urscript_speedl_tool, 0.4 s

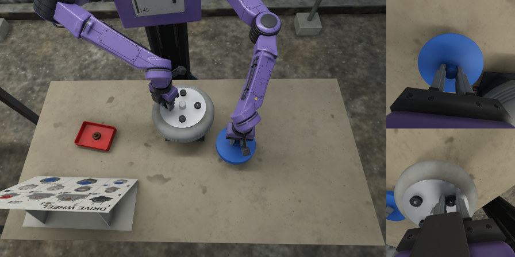R -125 790 466, 0 100 0, -80 0 60, 26. L 141 876 345, 0 100 1, -99 0 11, 26. Base. Camera 957, -3 91 42, 100 3 0

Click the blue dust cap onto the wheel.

speedl(in_tool([0.002, 0.001, 0.001, 0.00, 0.00, -2.06]), a=5) # right
rq_move(145) # right
speedl(in_tool([0.000, 0.000, 0.000, 0.00, 0.00, 0.00]), a=5) # left
rq_move(210) # left
set_base([0.000, 0.000, 0.000])
